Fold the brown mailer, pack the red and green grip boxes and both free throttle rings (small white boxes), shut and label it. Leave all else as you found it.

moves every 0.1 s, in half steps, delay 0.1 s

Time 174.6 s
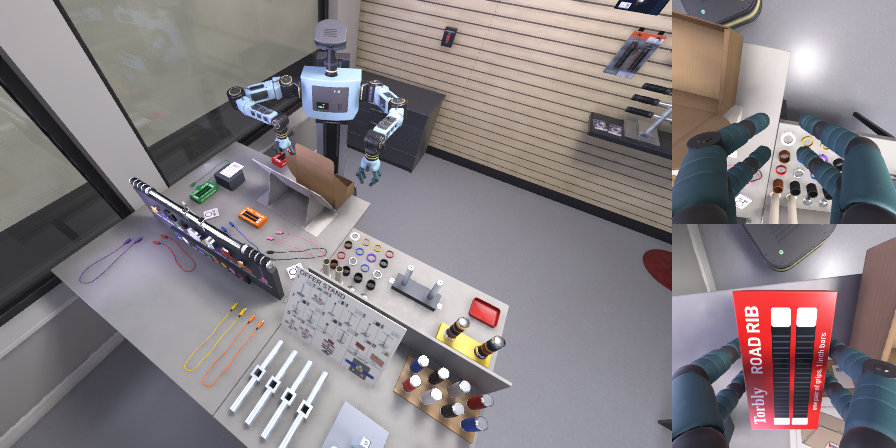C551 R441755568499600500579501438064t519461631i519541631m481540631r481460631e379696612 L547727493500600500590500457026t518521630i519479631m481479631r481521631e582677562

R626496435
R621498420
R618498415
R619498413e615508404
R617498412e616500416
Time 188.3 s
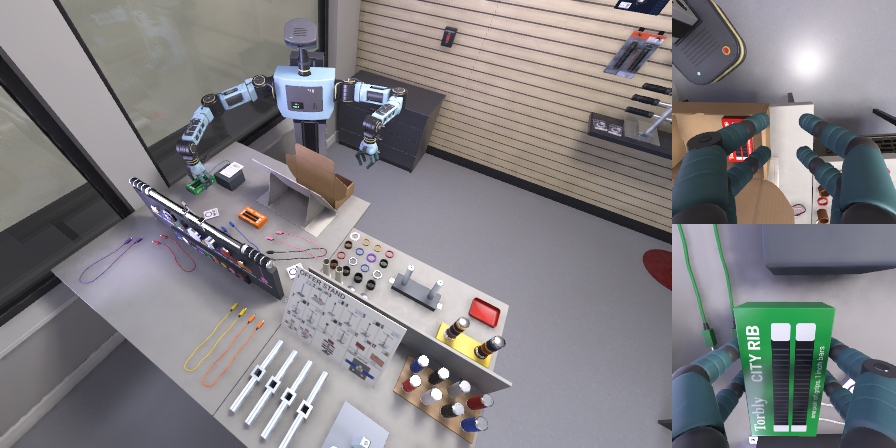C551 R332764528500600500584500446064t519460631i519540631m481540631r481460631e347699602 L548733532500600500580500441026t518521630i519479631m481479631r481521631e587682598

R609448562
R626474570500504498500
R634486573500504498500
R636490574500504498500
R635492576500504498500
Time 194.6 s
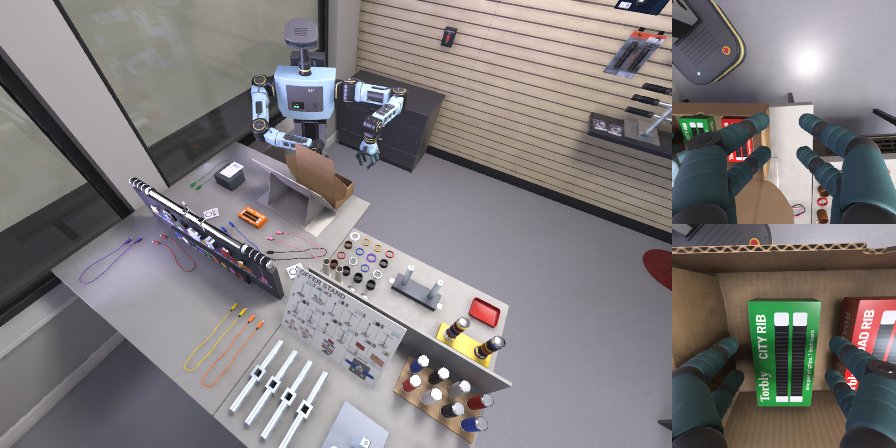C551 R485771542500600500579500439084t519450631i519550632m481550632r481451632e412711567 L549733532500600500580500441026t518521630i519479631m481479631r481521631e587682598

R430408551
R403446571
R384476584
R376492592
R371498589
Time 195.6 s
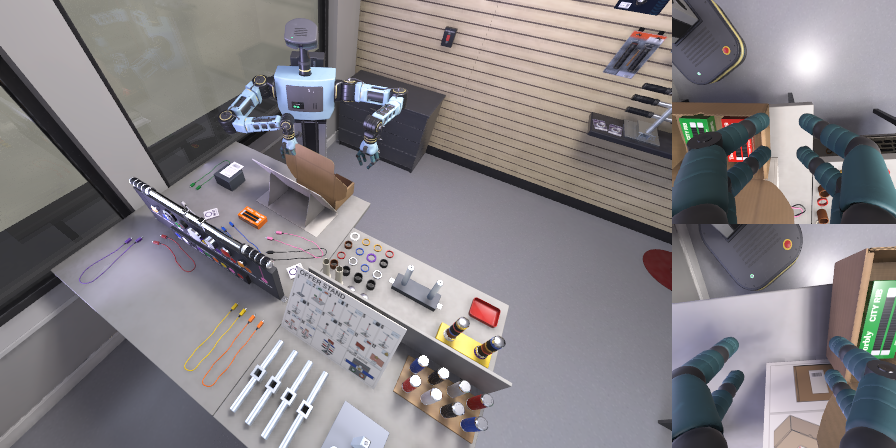C551 R445754565501600499578498437084t519450631i519550632m481550632r481451632e369706578 L549733532500600500580500441026t518521630i519479631m481479631r481521631e587682598

R345500479502520502500
R346500475502522502500
R344502475500522502500
R347502471500522502500
R345502469499522504500
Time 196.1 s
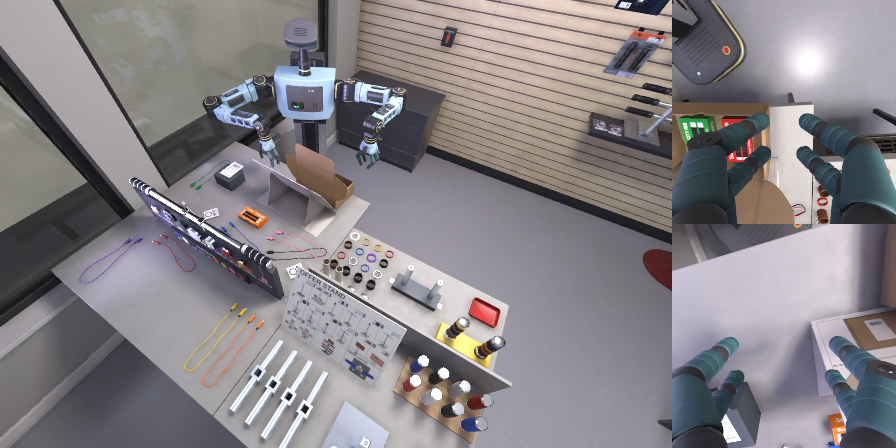C551 R415754561501600500568499427084t519450631i519550632m481550632r481451632e348699600 L548733532500600500580500441026t518521630i519479631m481479631r481521631e587682598

R347502468499522504500
R348504464499524506500
R351506462499524506500
R351508458496524507500
R351508458496526507500
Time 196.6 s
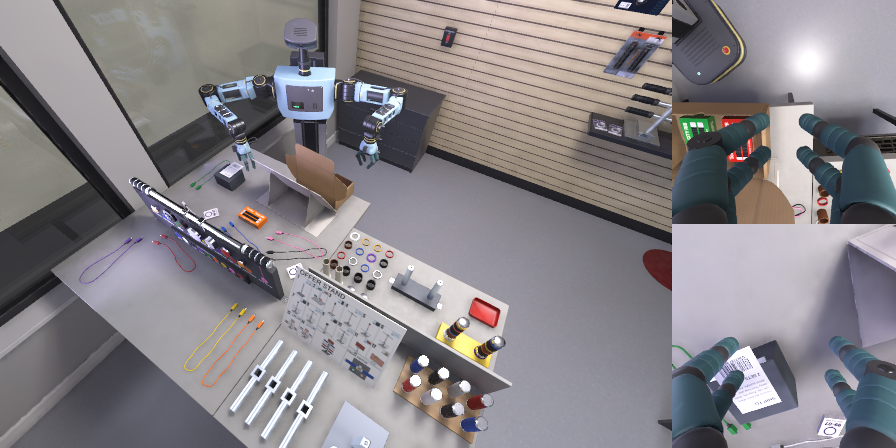C551 R384755554499600500556500417084t519450631i519550632m481550632r481451632e341693617 L548733532500600500580500441026t518521630i519479631m481479631r481521631e587682598

R352510456496526509500
R352508456496526509500
R354508457496526509500
R354508457496526509500
R354510457496524507500
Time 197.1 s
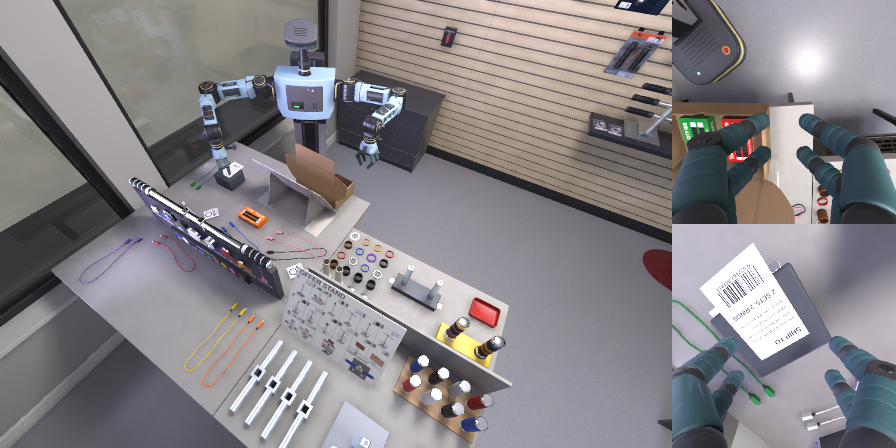C551 R355756545495600498541501409084t519450631i519550632m481550632r481451632e340692620 L548733532500600500580500441026t518521630i519479631m481479631r481521631e587682598

R354510455496524507500e509508457
R354510455496526509500
R356508455496526509500
R369506460496522509500
R389506466496520507500
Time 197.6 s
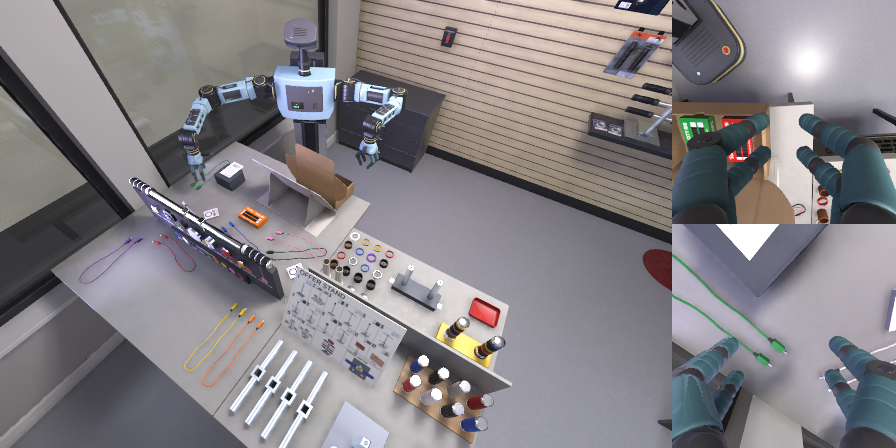C551 R325758535490600498524500403084t519450631i519550632m481550632r481451632e342694612 L548733532500600500580500441026t518521630i519479631m481479631r481521631e587682598

R427504478
R462502488499508506500
hold
hold
hold
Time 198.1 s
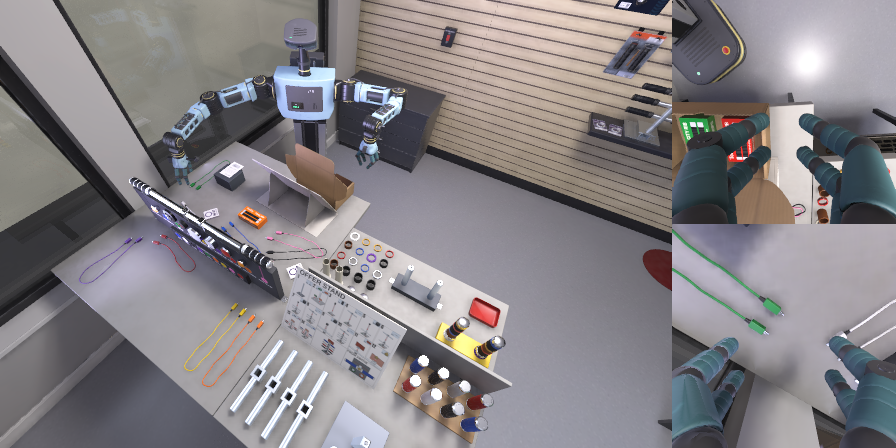C551 R310759531487599498515500401084t519450631i519550632m481550632r481451632e346696603 L548733532500600500580500441026t518521630i519479631m481479631r481521631e587682598

hold
B500500504
B500499517
B499498536
B499497552
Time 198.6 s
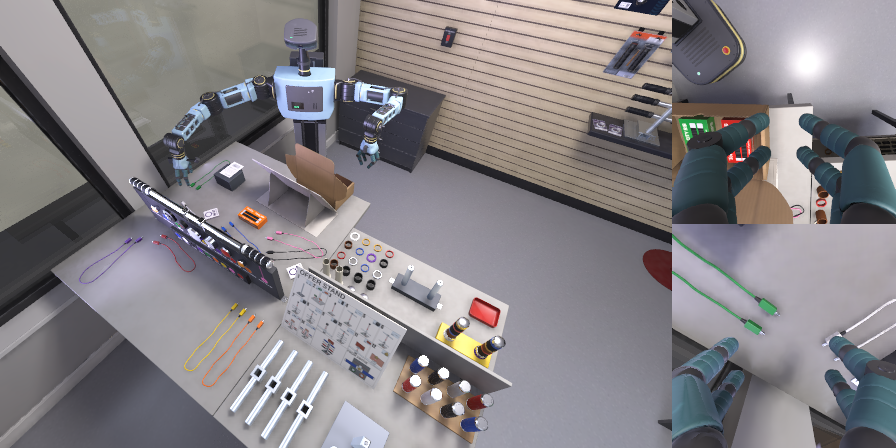C551 R312760528486599498517500401084t519450631i519550632m481550632r481451632e347696600 L550733533500600500582500442026t518521630i519479631m481479631r481521631e588682600

B499496561
B500496563
B500497559
B499497549
B499498534
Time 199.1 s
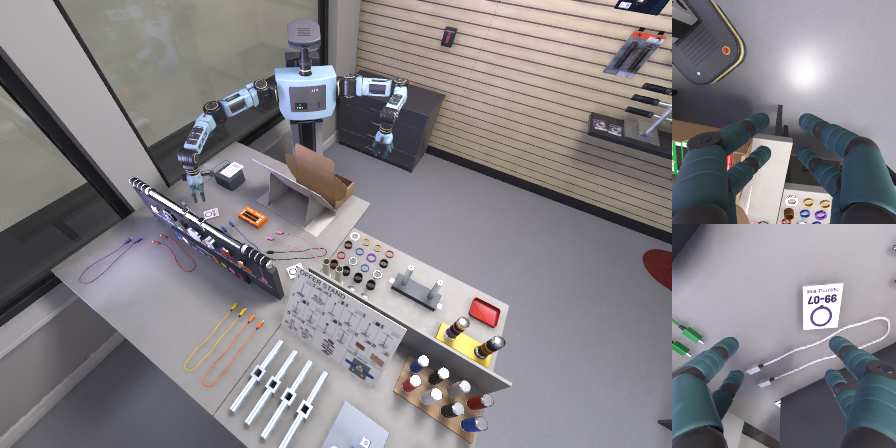C551 R339759498487599495537500407084t519450631i519550632m481550632r481451632e358696576 L571733554500600500592500461026t518521630i519479631m481479631r481521631e594682627

B500499516
hold
R500500502
hold
hold
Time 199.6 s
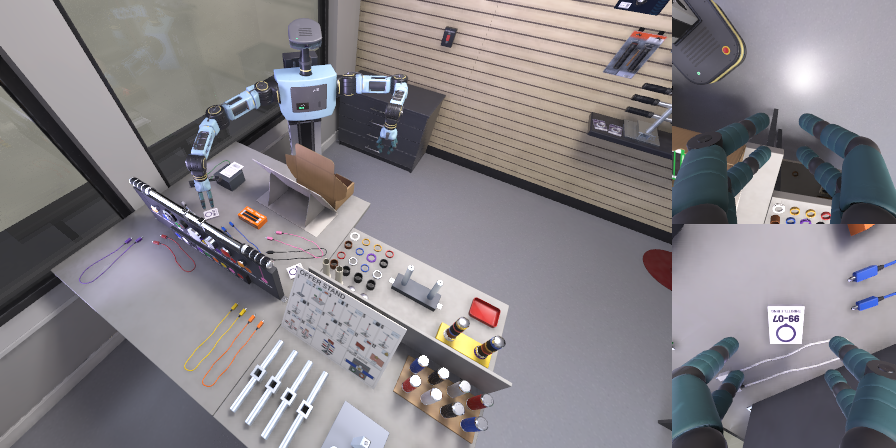C551 R348759490487599494543500410084t519450631i519550632m481550632r481451632e362696569 L576733561500600500594500467026t518521630i519479631m481479631r481521631e594682635

hold
R498534500
R497572495t500504500i500494500m500494500r500506500
R495604493t500503500i500497500m500497500r500503500
R495612493500498500500t500503500i500496500m500496500r500504500
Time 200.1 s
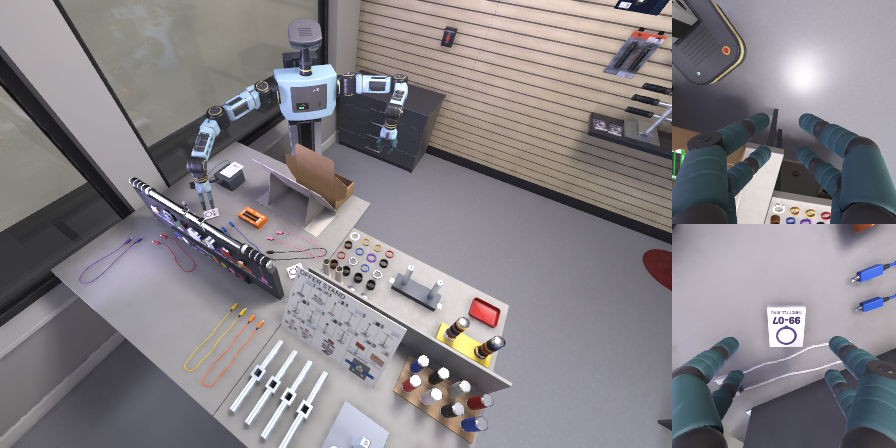C551 R348764490488599494543500410082t519451631i519549632m481549632r481451632e363698568 L576733561500600500594500467026t518521630i519479631m481479631r481521631e594682635

R497600497t500508500i500489500m500489500r500511500
R498580502t500502500i500497500m500497500r500503500
R499550504t500499500i500502500m500502500r500497500
Ri500505499
Rm500504499
